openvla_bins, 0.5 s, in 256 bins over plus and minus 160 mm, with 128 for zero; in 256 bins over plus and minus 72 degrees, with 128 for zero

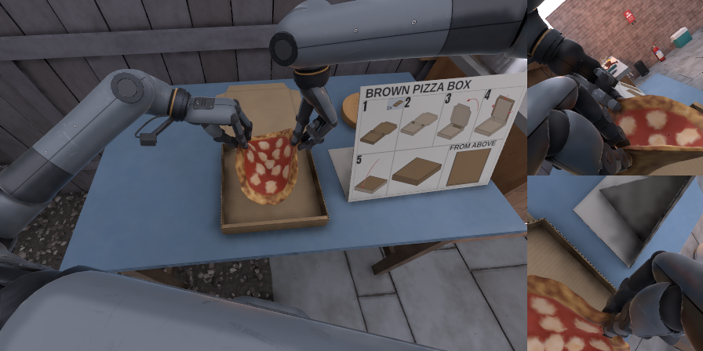R 79 -81 528, -44 72 54, 89 25 39, 0, tips 15 43 125, 24 56 126, 6 56 125, -14 43 56. L -47 -75 525, 47 49 73, -88 28 38, 0, tips 16 -33 124, 24 -48 124, 6 -48 125, -14 -43 57. Base. Head 12 56. Camera 1377, 0 -56 -83

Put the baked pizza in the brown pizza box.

129 140 145 128 128 128 0 128 128 128 128 128 128 128 128 128 128 128 128 128 140 145 128 128 128 0 128 128 128 128 128 128 128 128 128 128 128 128 128 128 128 128 128
